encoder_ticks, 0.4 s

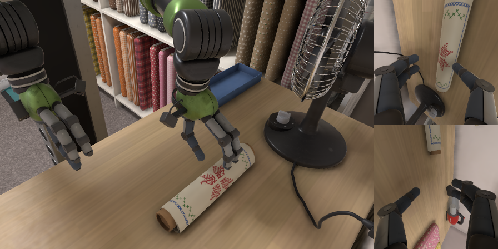R joints -5 -21 115 -1 -79 5, 471 -200 124, 82 0 -57, 57 0 82, 62, tips 0 -40 146, 12 39 147, -12 39 147. L joints -24 24 67 3 -97 24, 622 3 94, 53 -1 -85, -85 1 -53, 66, tips 0 42 146, 12 -41 147, -12 -40 146. Torso joints 843. Base. Camera 821 -301 482, -51 56 -65, 71 70 4
1990,1812,3359,2031,1146,2108,62,0,-40,146,12,39,147,-12,39,147,1772,2318,2807,2085,939,2321,66,0,42,146,12,-41,147,-12,-40,146,843,0,0,2048

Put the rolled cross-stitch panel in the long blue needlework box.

1991,1813,3358,2031,1146,2108,63,0,-41,146,12,40,147,-12,40,147,1780,2369,2692,2108,944,2311,66,0,42,146,12,-41,147,-12,-40,146,843,0,0,2048
